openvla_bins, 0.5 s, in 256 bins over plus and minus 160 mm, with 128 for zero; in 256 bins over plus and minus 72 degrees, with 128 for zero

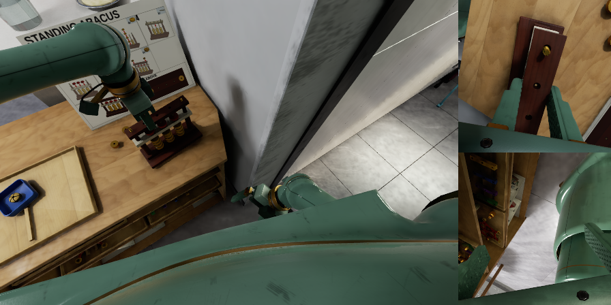R 63 186 631, -57 42 71, 75 63 22, 110. L -220 -85 519, 0 45 89, -64 -69 35, 29. Camera 1323, 0 -45 -89

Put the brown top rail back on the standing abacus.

128 128 128 128 128 128 255 128 128 129 127 128 128 116
